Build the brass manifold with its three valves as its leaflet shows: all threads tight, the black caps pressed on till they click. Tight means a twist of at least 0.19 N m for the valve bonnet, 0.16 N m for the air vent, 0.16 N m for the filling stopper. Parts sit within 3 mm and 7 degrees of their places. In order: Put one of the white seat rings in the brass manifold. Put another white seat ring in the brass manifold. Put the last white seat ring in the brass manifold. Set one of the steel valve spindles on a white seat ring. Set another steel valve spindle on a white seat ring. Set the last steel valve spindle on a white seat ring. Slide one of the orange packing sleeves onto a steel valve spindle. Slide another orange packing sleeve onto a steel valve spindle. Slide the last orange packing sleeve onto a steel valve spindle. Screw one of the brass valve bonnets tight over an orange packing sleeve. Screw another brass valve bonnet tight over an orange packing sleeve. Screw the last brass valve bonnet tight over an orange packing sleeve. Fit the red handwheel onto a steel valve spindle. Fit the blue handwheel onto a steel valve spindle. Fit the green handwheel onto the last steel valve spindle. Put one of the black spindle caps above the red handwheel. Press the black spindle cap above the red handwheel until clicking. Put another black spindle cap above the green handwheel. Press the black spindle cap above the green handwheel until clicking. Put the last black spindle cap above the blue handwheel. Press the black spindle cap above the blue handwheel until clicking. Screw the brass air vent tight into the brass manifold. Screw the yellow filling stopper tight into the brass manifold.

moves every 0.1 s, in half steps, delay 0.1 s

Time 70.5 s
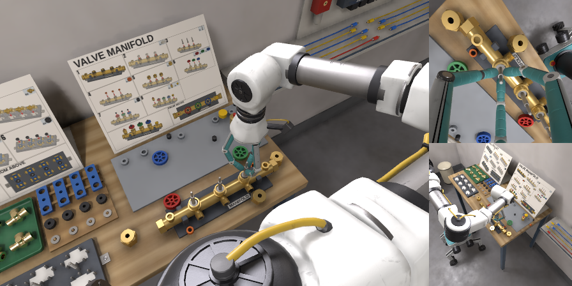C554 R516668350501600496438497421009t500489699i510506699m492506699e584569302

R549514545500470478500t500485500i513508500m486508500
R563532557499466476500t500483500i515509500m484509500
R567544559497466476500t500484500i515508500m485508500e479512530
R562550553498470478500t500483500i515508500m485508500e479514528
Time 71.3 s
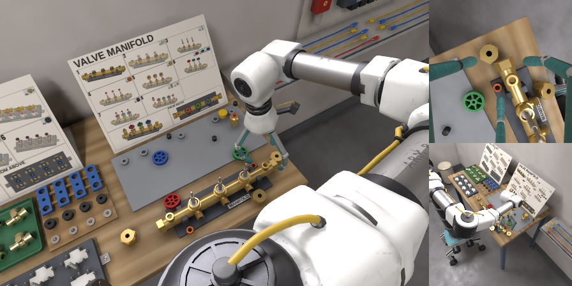C554 R533678364520598497461505408087t500450699i543525699m457525699e579573309

hold
hold
hold
R502506498
R504514500
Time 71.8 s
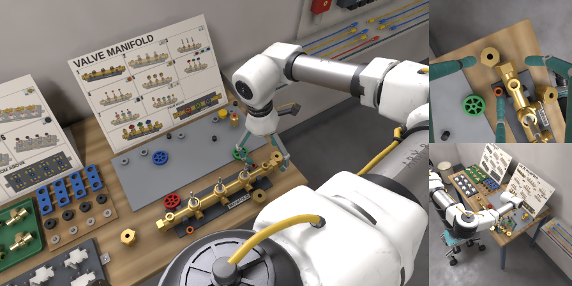C554 R534679364521598497462505408089t500449699i544526699m456526699e579574309

R506520501
R506520503
R506518501
R504514502
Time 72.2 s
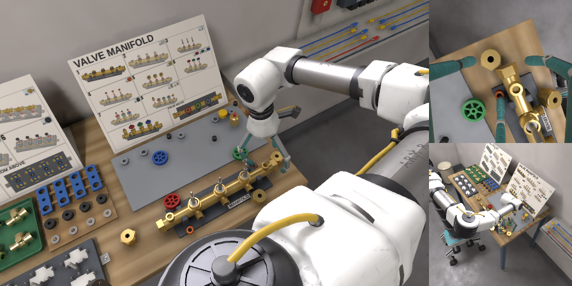C554 R535682365521598497462505408089t500449699i544526699m456526699e578575310

hold
R500504498
R493500493
R485498490
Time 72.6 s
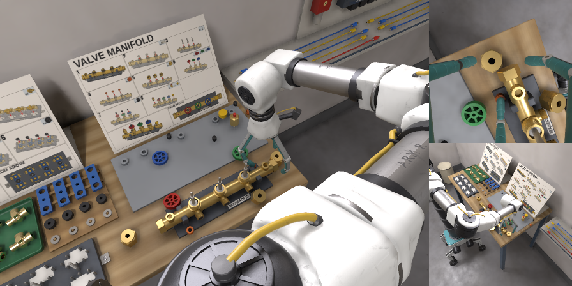C554 R535684365521598497462505408089t500449699i544526699m456526699e578575310

R479498488t500499501
R475498489
R473498489
R473498489m498501501
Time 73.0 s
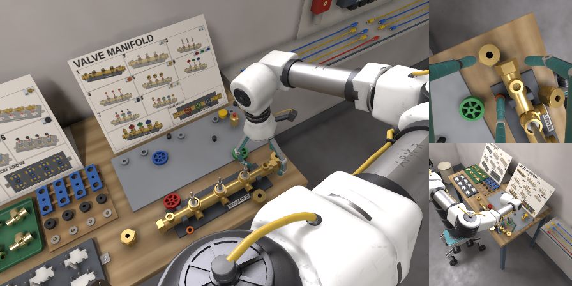C554 R532684364521598497462505408089t500448700i544526699m456525699e577576311

R473498489
R473498489
R473498489
R475498489
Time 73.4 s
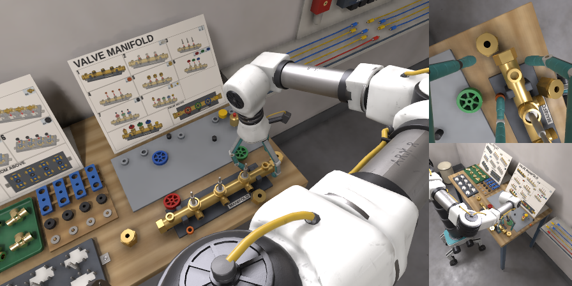C554 R528684363520598497462505408089t500448700i544526699m457525700e576577312

R483498490m497502500
R489496493
R495490494m497502500
R498480496
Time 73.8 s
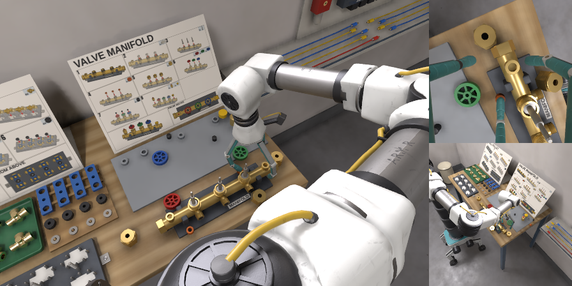C554 R526684362521598497462505408090t500448700i544526699m455526700e575577313

R498468498m499500500
R498454498m501499500
R500438498
R498424498500496500500t500503500i497498501m502499500
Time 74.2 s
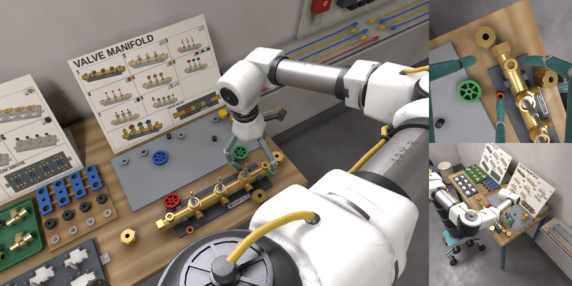C554 R526679362521598497462505408091t500448700i544526699m454526700e576576313

R490420499494480501500t500508500i493495501m507496500
R478428498488460499500t500512500i490494500m510494500
R464448502480442500500t500512500i490494500m510494500
R448470506476430501500t500512500i489494500m511494500
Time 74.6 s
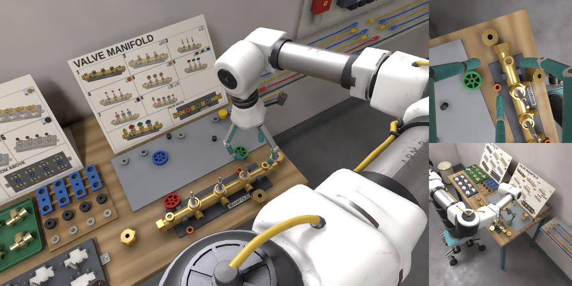C554 R524668362521598497474502404071t500459700i536521700m462521700e577573311

R436490507472422503500t500513500i489494500m511494500e457514547
R436506507472420505500t500513500i489494500m511494500e451514550
R446524504471418509500t500512500i489494500m511494500
R462540500473422513500t500506500i495497500m509495500
